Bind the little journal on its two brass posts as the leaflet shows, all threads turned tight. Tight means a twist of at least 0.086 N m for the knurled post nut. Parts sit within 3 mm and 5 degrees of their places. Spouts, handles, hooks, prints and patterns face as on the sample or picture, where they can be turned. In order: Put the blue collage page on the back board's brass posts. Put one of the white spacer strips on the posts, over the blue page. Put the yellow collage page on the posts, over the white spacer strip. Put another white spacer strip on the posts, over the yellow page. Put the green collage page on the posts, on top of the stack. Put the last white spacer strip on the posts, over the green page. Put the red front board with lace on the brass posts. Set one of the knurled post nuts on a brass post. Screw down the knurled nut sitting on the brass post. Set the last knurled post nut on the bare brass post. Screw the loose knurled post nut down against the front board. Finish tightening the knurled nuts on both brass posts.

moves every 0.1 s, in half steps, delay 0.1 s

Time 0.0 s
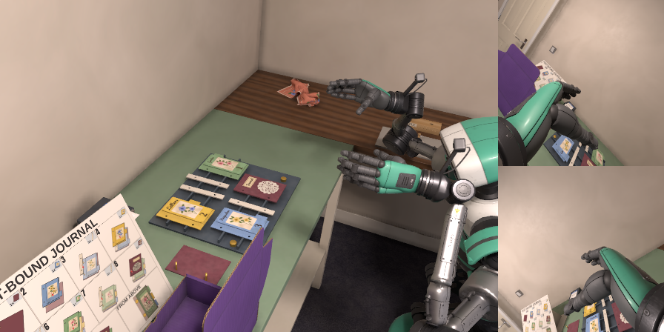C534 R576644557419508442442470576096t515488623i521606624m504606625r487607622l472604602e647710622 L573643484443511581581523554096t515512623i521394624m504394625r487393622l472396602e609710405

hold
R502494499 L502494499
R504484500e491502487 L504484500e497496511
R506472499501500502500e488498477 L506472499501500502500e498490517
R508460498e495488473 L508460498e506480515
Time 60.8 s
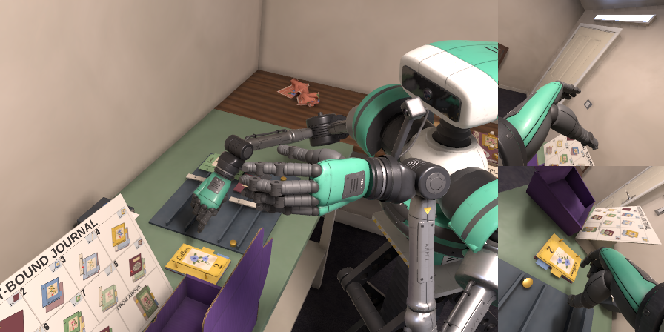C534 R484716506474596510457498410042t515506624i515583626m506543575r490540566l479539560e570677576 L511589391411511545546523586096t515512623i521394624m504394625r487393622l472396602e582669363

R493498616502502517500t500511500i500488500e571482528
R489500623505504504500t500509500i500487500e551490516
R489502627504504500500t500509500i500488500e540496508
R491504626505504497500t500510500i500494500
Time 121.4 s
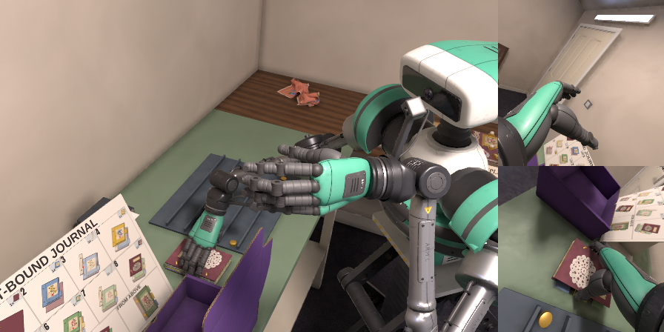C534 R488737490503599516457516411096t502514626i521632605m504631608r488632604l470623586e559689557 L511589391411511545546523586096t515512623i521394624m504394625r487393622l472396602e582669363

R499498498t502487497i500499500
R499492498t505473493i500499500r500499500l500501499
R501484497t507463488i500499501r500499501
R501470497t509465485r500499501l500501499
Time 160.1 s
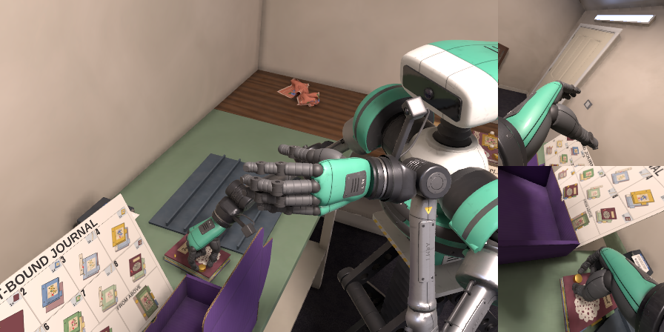C534 R483730476501600501411501454012t515528624i515566625m506545563r490542556l478542551e559693550 L511589391411511545546523586096t515512623i521394624m504394625r487393622l472396602e582669363

R498498505498392501500
R497498504498392501500i500499500
R496498502497392499500t500499500m500500501
R496498500497392499500
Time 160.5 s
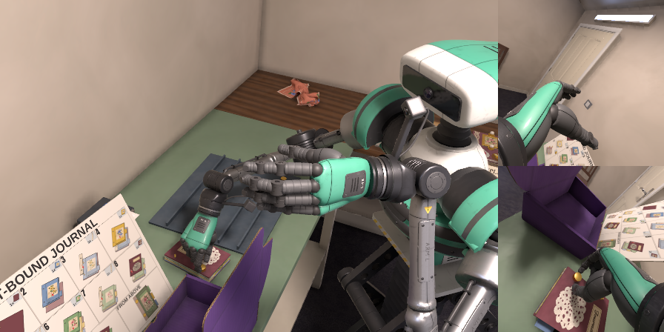C534 R483730477500600502468501405014t515527624i515568625m506545563r490542556l478542551e552684556 L511589391411511544546523586096t515512623i521394624m504394625r487393622l472396602e582669363

R497498499497392499500i500498499
R499498498500390500500
R500500496500394500500
R502504495500414500500
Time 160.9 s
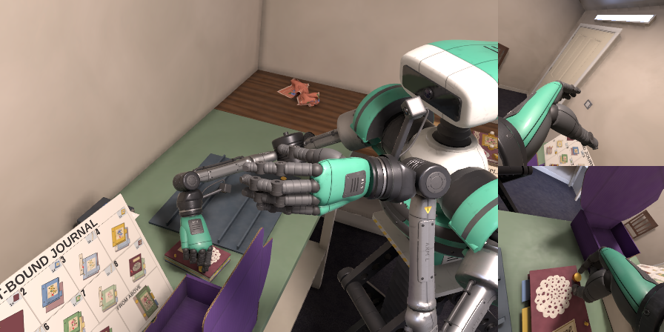C534 R482730477500600500544501410014t514526624i515566625m506545564r490542556l478542551e540680543 L511589391411511544546523586096t515512623i521394624m504394625r487393622l472396602e582669363

R504508495500438500500
R504506498501464502500i500501501m500500502r500499502l501498502
Rm500501504r500499506l501498506
Rm500499504r500499505
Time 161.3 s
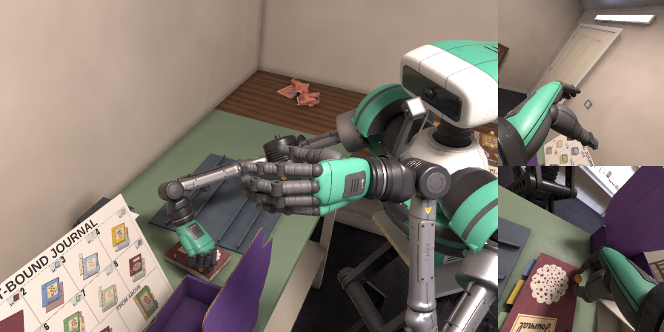C534 R483731476499600500575500433015t514526624i515567625m506544565r490541557l479540552e533675531 L511589391411511544546523586096t515512623i521394624m504394625r487393622l472396602e582669363

Rm500497505l500499503
Rt501503500i500497500m500499507r500499505l500500504
R500498500t500505500i500495500
Ri500494500
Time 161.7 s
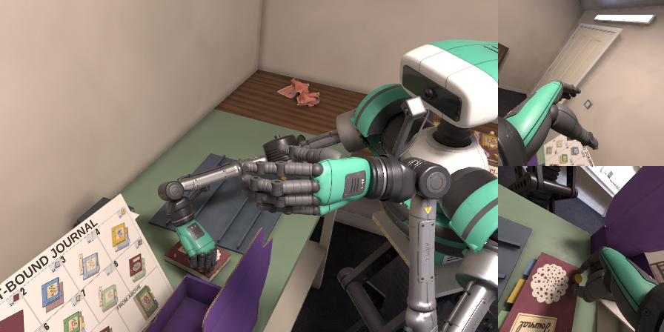C534 R483731476499600500574501433012t515527624i515566626m507543572r490540564l479539558e533675530 L511589391411511545546523586096t515512623i521394624m504394625r487393622l472396602e582669363

R501498502t500505500i500494500
R501500502500502500500t500504500i500494500
Rt501502499i501496499
R500500500500502500500t501506498i501492497m500500499r500500499l500500499
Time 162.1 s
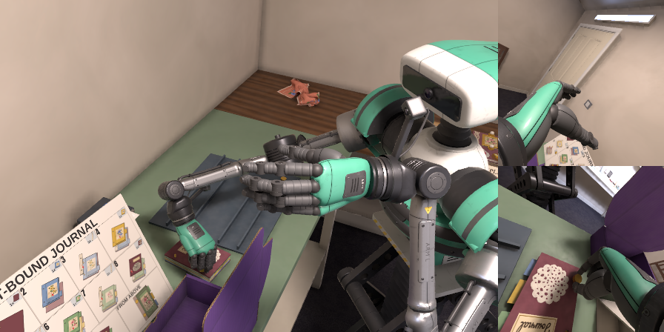C534 R483731476499600500574501433007t514531625i515562627m507544574r490540566l479539560e533675531 L511589391411511545546523586096t515512623i521394624m504394625r487393622l472396602e582669363

R500502500500504500500t501511496i502487495m500500497r500500497l500500497
R501502502500508500500t501513496i502487495l501500497
R499502503500526500500i502487496m500500497r500500497
R497504504500546500500m500500497r500500497l501501498
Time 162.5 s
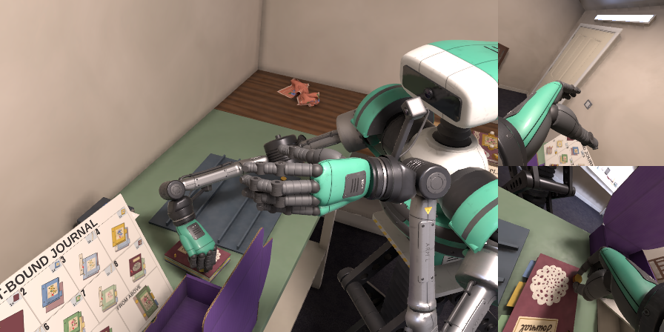C534 R483731476499600500571501429006t514531624i516561625m507544571r490540563l479539557e534676531 L511589391411511545546523586096t515512623i521394624m504394625r487393622l472396602e582669363

R498504505500574500500t502513497m500500497l501500498
R499504507500596500500t502512497m500500497r500500497l500500498
R500504504500606500500m500500497r500500497l500500498
R502504504499608498500
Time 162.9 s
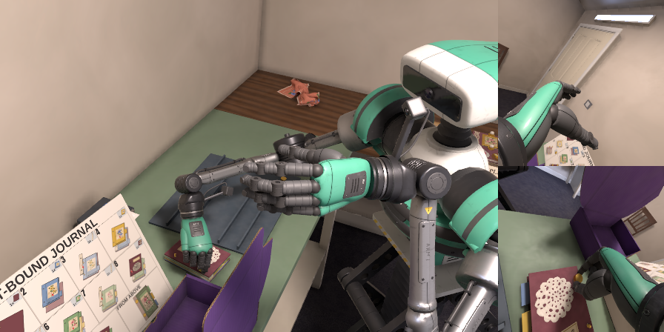C534 R482732477499600501531501405005t514533624i515562626m507544568r490540560l479540555e541681543 L511589391411511545546523586096t515512623i521394624m504394625r487393622l472396602e582669363

R503504501497608499500m500500497r500501498l500501498
R504504498498610501500
R505504497500608500500
R504504495500608500500t503511497i502486495m500501498r499501499l500501498
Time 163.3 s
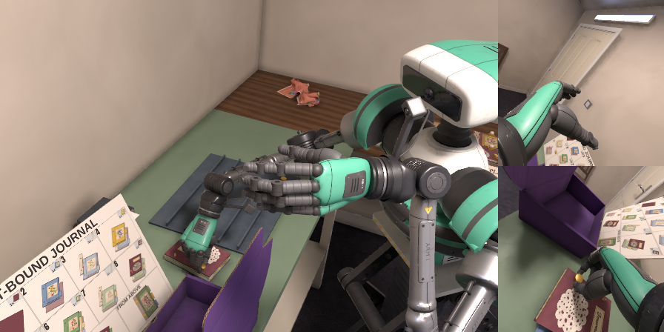C534 R483732477500600501448501415005t514533624i515562626m507544565r491541558l479541553e552685556 L511589391411511545546523586096t515512623i521394624m504394625r487393622l472396602e582669363

R502506495498608501500
R499504494499606503500
R497504495501588502500i502487496r500501499
R497504495500566500500
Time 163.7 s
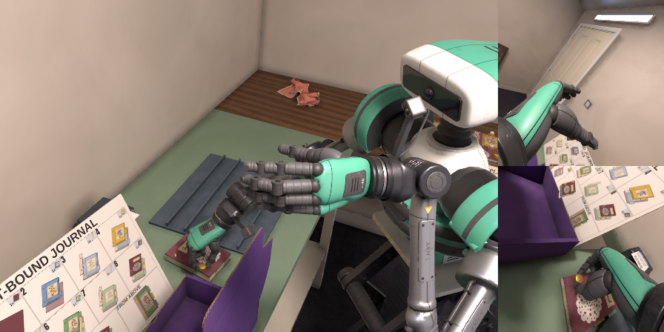C534 R483732476500600500404500472006t514532624i515561625m507545563r490541557l478542551e559693551 L511589391411511545546523586096t515512623i521394624m504394625r487393622l472396602e582669363

R498504496500536500500
R498504496502514499500
hold
hold
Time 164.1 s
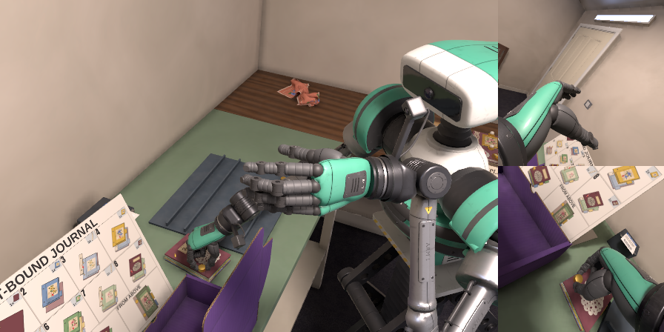C534 R482732476500600500400500495006t514531624i516560625m507545563r490542556l478542551e559697544 L511589391411511545546523586096t515512623i521394624m504394625r487393622l472396602e582669363

R500502500t503509497i501491497r500501500
R500500500500498500500t501503499i501497499
R500496500500494500500t500499500i500501500r500499500
R502490499500488500500i500501500r500499500
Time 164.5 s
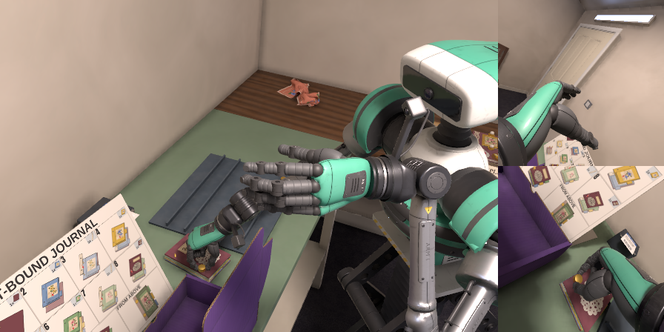C534 R482731476500600500400500494008t514531624i516561625m507545563r490543556l478542551e559697544 L511589391411511545546523586096t515512623i521394624m504394625r487393622l472396602e582669363

R502490499500472500500t500498500i500501500
R503494501500454500500t500498500i500502500
R505498504500428500500t500496500i500505500m500500502r500500501l500499501
R505498506500406500500i499505499m500501504r500498503
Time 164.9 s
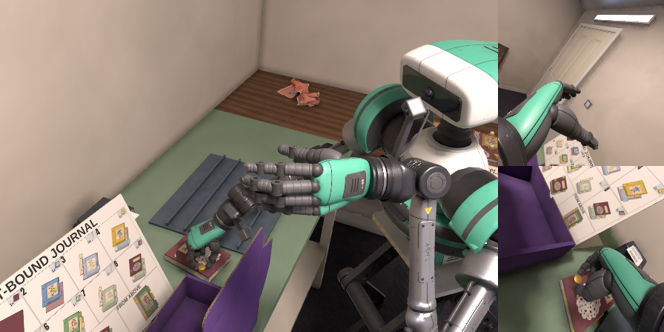C534 R482730476500600500403500475010t514529624i516563626m507545563r490542556l478542551e558694548 L511589391411511545546523586096t515512623i521394624m504394625r487393622l472396602e582669363

R501498506500394500500i499504499m500499506r500499506l500498505
R497498504497392499500i500501500m499500506l501499504
R497498504497392499500t501500500m499499503r500500503l501498504
R496496502497392499500m500500502r500500502l501500504
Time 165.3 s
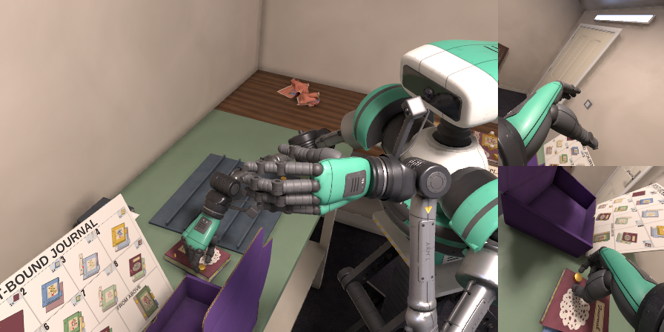C534 R483730477500600501451501413016t514526624i515569625m506545569r490540562l478539555e554685557 L511589391411511545546523586096t515512623i521394624m504394625r487393622l472396602e582669363

R496498502497392499500m500500502r500500502l500500504
R497498499497392499500r500500502
R499498498498392501500m500500502r500500502
R500498496500396500500m500500502r500500502
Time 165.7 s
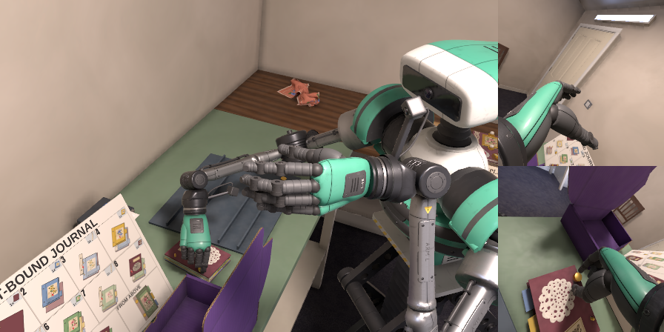C534 R482730477500600500525500403016t515526624i515569626m506544571r490540564l478539559e543681548 L511589391411511544546523586096t515512623i521394624m504394625r487393622l472396602e582669363

R502504495500414500500
R504508495500436500500m500500502
R504508498503464501500
Rm500499501
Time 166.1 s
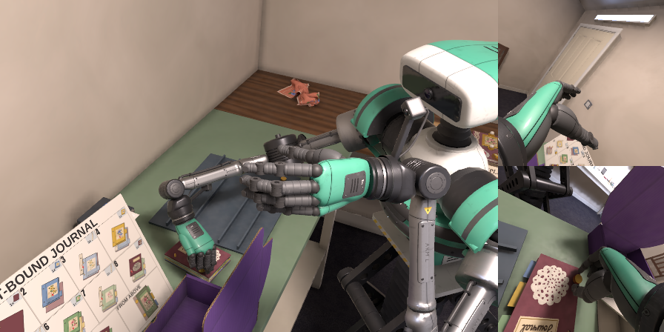C534 R482731476500600499573499431015t515526624i515568625m506544574r490540566l478539560e534675532 L511589391411511544546523586096t515512623i521394624m504394625r487393622l472396602e582669363

hold
hold
R500498500t500502500i500497500
R499498498t500504500i500495500
Rt500504500i500495500
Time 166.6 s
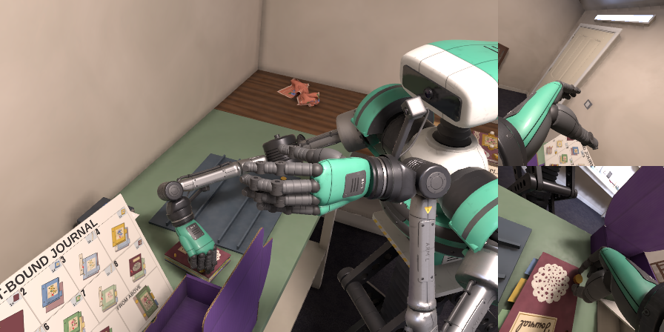C534 R482731476500600500574500433014t515526624i515568626m506543574r490540566l478539560e533675530 L511589391411511545546523586096t515512623i521394624m504394625r487393622l472396602e582669363

Rt500504500i500495500
R500500500500502500500t500503500i500495500
Rt500503500i501494500
R501500502500504500500t500502499i500496498
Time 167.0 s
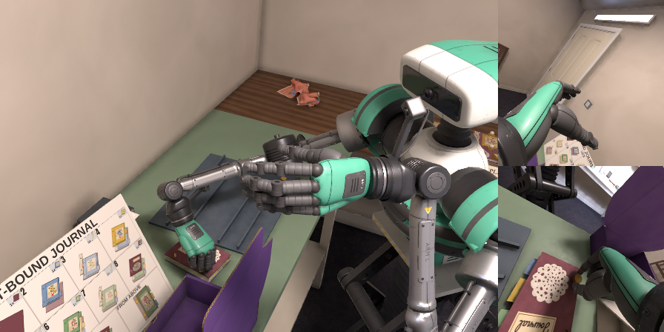C534 R482731476500600500574500433008t515530624i515563626m506543574r490540566l478539560e533675530 L511589391411511545546523586096t515512623i521394624m504394625r487393622l472396602e582669363

R501502502500510500500t500507498i501492497m500500498r500500498l501500498
R499504503500526500500t501512496i502488495m500500497r500500497
R497504504500546500500m500500497l501500497
R498504505500574500500i502488496m500500497r500500497
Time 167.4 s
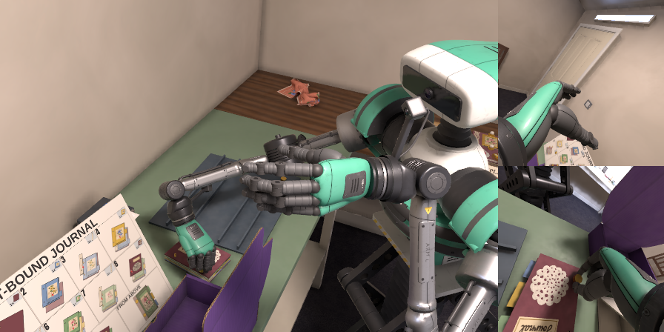C534 R482732476500600500570500429006t515531624i515561625m506543573r490540565l479539559e534676532 L511589391411511545546523586096t515512623i521394624m504394625r487393622l472396602e582669363

R499504507500594500500t502511497m500500497r500500497l500500497
R501504506498606501500m500500497r500500497
R502504504498608501500m500500497r500500497l500500498
R505504502500610500500m500500497r500500497l500501498
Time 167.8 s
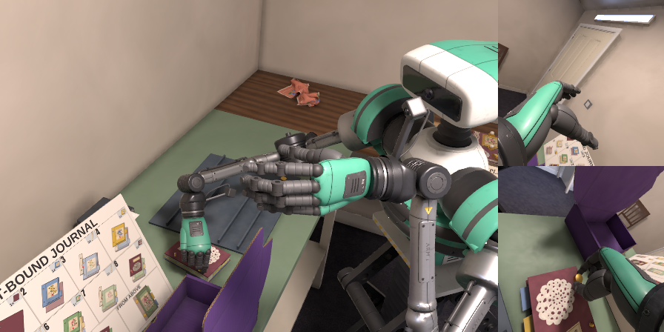C534 R482732477500600501513501401005t514532623i516561625m507544569r490540561l479539555e544682547 L511589391411511545546523586096t515512623i521394624m504394625r487393622l472396602e582669363

R504504500500610500500
R505504497500608500500m500500497r500501498l500501498
R504504495498608501500
R502504495500608500500
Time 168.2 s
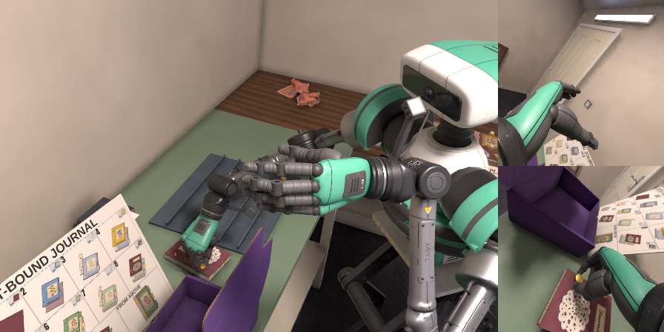C534 R483732477500600501440501420005t514532623i516561625m507544566r491540558l479540553e554685557 L511589391411511545546523586096t515512623i521394624m504394625r487393622l472396602e582669363

R499504494500606500500t504511497m500501498r499501499l500501499
R497504495501588502500
R495504496501566502500
R496504497501536502500t505511497r500502499
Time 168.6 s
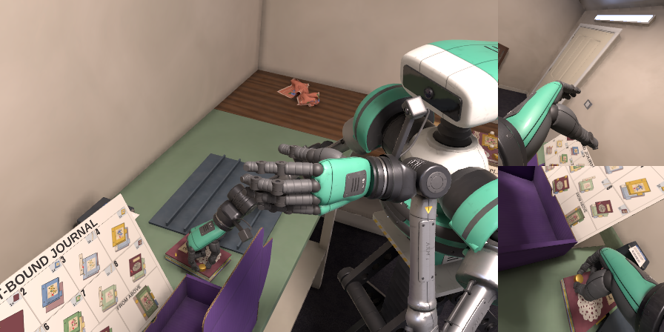C534 R482732476500600500402500479006t514532624i516561625m507545563r490541557l478541551e558694549 L511589391411511545546523586096t515512623i521394624m504394625r487393622l472396602e582669363

hold
R500504500502504499500
hold
hold
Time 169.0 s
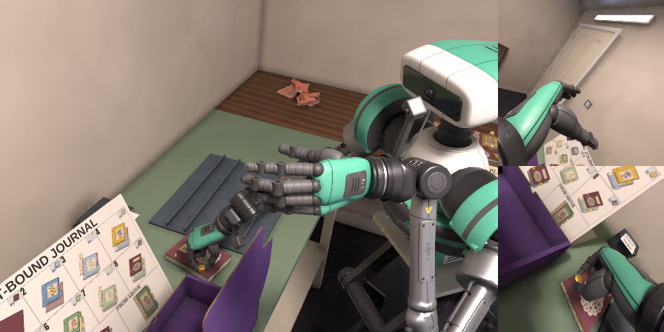C534 R482732476500600500400500495006t515531624i516561625m507545563r490543556l478542551e559696544 L511589391411511545546523586096t515512623i521394624m504394625r487393622l472396602e582669363

R499502498502498499500t502509498i501492498
R499500498502496499500t501503499i500497499
R500496500500494500500t500499500i500501500
R503490501500490500500t500499500i500501500
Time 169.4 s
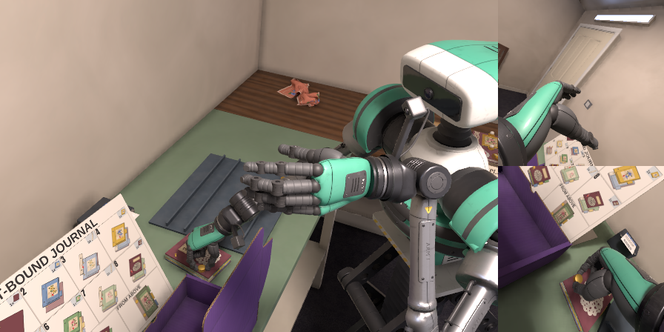C534 R482732475500600500400500495007t515531624i516561625m507545563r490543556l478542551e558696544 L511589391411511545546523586096t515512623i521394624m504394625r487393622l472396602e582669363

R503490501500474500500t500498500i500501500
R504492500500452500500t500498500i500502500
R505498504500426500500t500497500i500502500
R505500504500404500500t500498500
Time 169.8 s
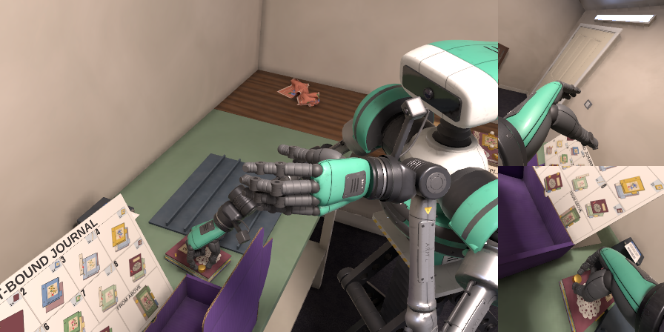C534 R482730475500600501403500476010t515529624i515564625m507545563r490543556l478542551e558694549 L511589391411511545546523586096t515512623i521394624m504394625r487393622l472396602e582669363

R501498506500394500500t500499500i500501499
R498498505497392499500
R497498504497392499500
R496498502497392499500i500499500
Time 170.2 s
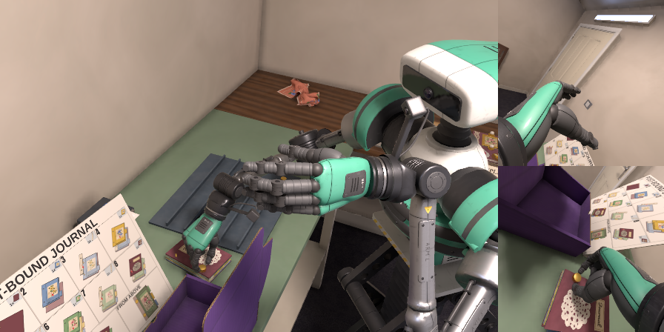C534 R483731477500600501443501418013t515527624i515566625m507545563r490543556l478542551e553684557 L511589391411511545546523586096t515512623i521394624m504394625r487393622l472396602e582669363

R497498499497392499500i501498500
R497498499498392501500
R499498498500392500500
R501498497500394500500i500498500
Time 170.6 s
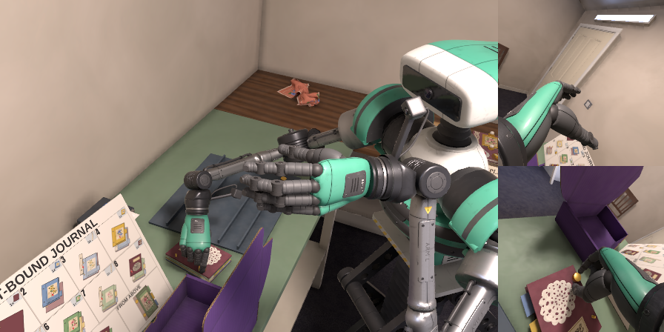C534 R482730477499600500516500401013t515527624i516566625m507545563r490543556l478542551e543680548 L511589391411511544546523586096t515512623i521394624m504394625r487393622l472396602e582669363

R502502495500412500500
R503508496500436500500
R502506499501466502500i500501500m500500502r500499501l500499501
Ri499502500m500499505r500499502l500499504
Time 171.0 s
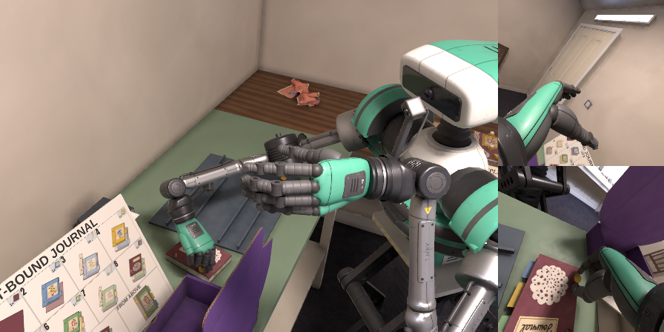C534 R482731476500600499571500429013t515527624i516565625m507545563r490543556l478542551e533675532 L511589391411511544546523586096t515512623i521394624m504394625r487393622l472396602e582669363

Rt500499500i499503500m500500506r500498506l500499503
Rm500499504r500499504l501498503
Rt500501500i500498500m499500507r500498508l501499506
R502500499t500504500i500496500l501499505
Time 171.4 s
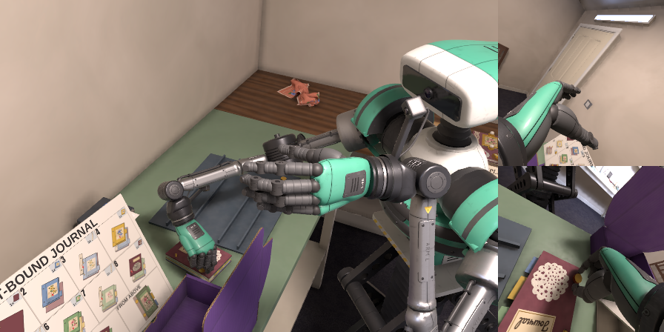C534 R482731476499600500574500433014t515527624i515567625m507544568r490541560l478540554e533674531 L511589391411511545546523586096t515512623i521394624m504394625r487393622l472396602e582669363

hold
R503500501i500496500
Rt500503500i500496500m500500501
Ri500496500
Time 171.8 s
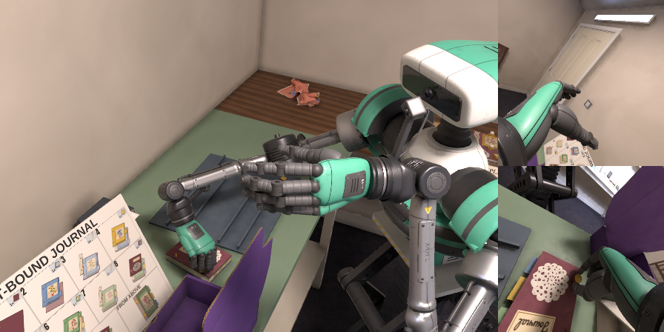C534 R483731476499600500574500433009t515530624i515564625m506544574r490540566l479539559e533675531 L511589391411511545546523586096t515512623i521394624m504394625r487393622l472396602e582669363

R500500500500502500500t500499500i500499500
R500502500500504500500t501504499i501495499m500500499r500501499l500500499
R498502501500510500500t501509498i502491497m500500497r500500497l500500498
R497504504500526500500t501512497i502488496l501500497
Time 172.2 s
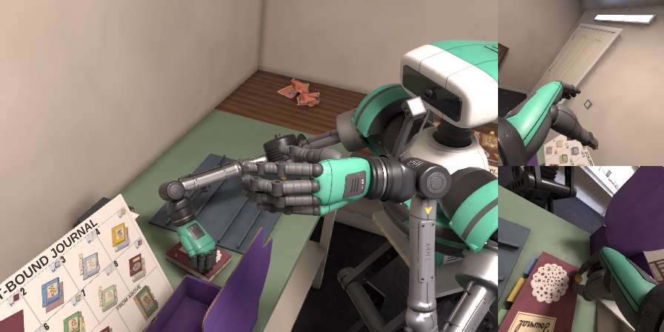C534 R483732476499600500573500431007t515531624i516562625m506544574r490540566l479539559e533675531 L511589391411511545546523586096t515512623i521394624m504394625r487393622l472396602e582669363

R497504504500546500500m500500497r500500497
R498504505499572498500t501511497i501488496m500500497r500500497l501501497
R498504505499596498500m500500497r500500497
R500504504500608500500t502511497m500500497r500500497l500500498
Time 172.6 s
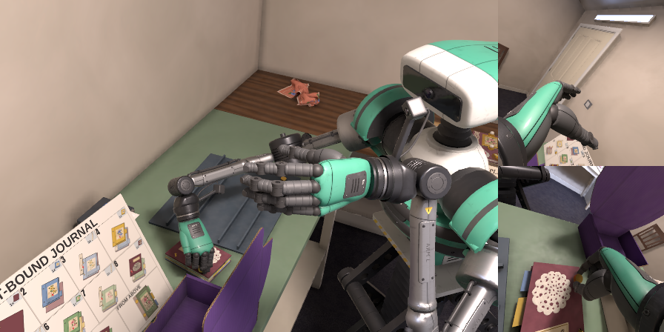C534 R482732476500600500541500409005t514532624i516561625m506544570r490540562l479540556e538679539 L511589391411511545546523586096t515512623i521394624m504394625r487393622l472396602e582669363

R502504504500608500500m500500497r500500497l500500498
R503504501500608500500
R504504500500610500500m500500497r500501497l500501498
R504504498500610500500
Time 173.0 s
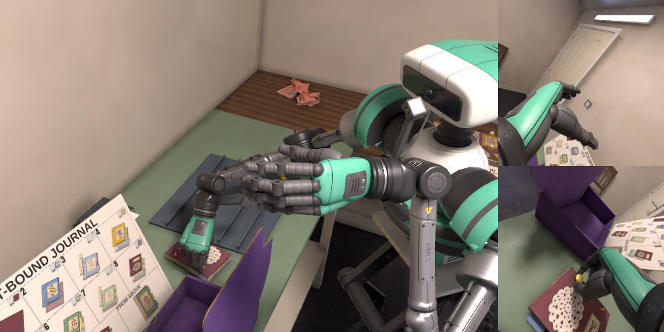C534 R483732477500600501466501406005t514532624i515561625m506544567r491540559l479540553e549683554 L511589391411511545546523586096t515512623i521394624m504394625r487393622l472396602e582669363

R504504498498608501500m500500497
R502506495498608501500t504511497m500501498r499501499l500501499
R499506494498606501500
R497504495500588500500
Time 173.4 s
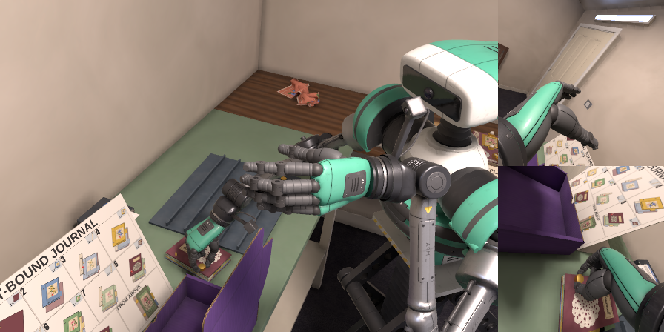C534 R483732476500600500410500456005t513533624i515561625m506545563r490541557l478541552e556689555 L511589391411511545546523586096t515512623i521394624m504394625r487393622l472396602e582669363

R496504497500566500500m500500499r500502499
R496504497501538502500
hold
hold
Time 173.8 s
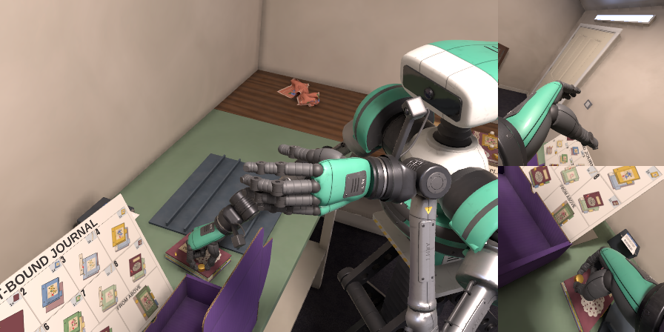C534 R482732476500600499400500495006t514532624i515561625m506545563r490543556l478541551e558696545 L511589391411511545546523586096t515512623i521394624m504394625r487393622l472396602e582669363

hold
Rt502506499i501494499
R501502497502498499500t499500500i500499500
R502496499502494499500t500499500i500501500
